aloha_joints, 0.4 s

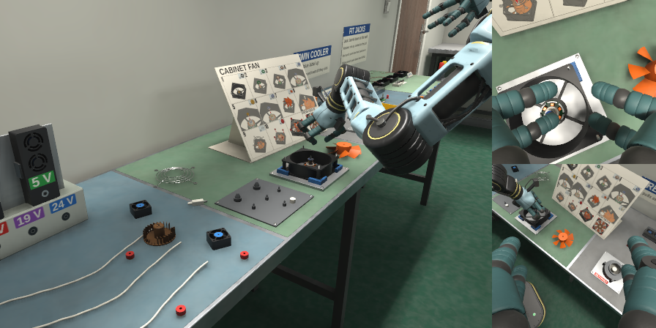R joints 49 75 -24 135 97 -62 89, 432 -145 388, 50 63 -60, 82 -57 9, 112, tips 19 -66 131, 19 66 131, -19 66 131, -19 -66 131. L joints 18 43 -30 113 -150 75 -58, 526 233 86, 53 -5 -85, -11 -99 -1, 29, tips 19 23 109, 19 -23 109, -19 -23 109, -19 23 109. Torso joints 780. Base. Camera -218 1015 462, 74 -54 -39, -59 -81 0
[0.310, 0.745, -0.518, 1.968, -2.622, 1.316, -1.014, 0.26, 0.019, 0.023, 0.109, 0.019, -0.023, 0.109, -0.019, -0.023, 0.109, -0.019, 0.023, 0.109, 0.860, 1.308, -0.420, 2.358, 1.694, -1.088, 1.557, 1.00, 0.019, -0.066, 0.131, 0.019, 0.066, 0.131, -0.019, 0.066, 0.131, -0.019, -0.066, 0.131, 0.780, 0.000, 0.000, 0.000]

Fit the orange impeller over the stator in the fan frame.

[0.723, 0.380, -0.750, 1.559, -2.491, 1.674, -1.121, 0.26, 0.019, 0.023, 0.109, 0.019, -0.023, 0.109, -0.019, -0.023, 0.109, -0.019, 0.023, 0.109, 0.859, 1.311, -0.417, 2.360, 1.697, -1.086, 1.557, 1.00, 0.019, -0.066, 0.131, 0.019, 0.066, 0.131, -0.019, 0.066, 0.131, -0.019, -0.066, 0.131, 0.780, 0.000, 0.000, 0.000]
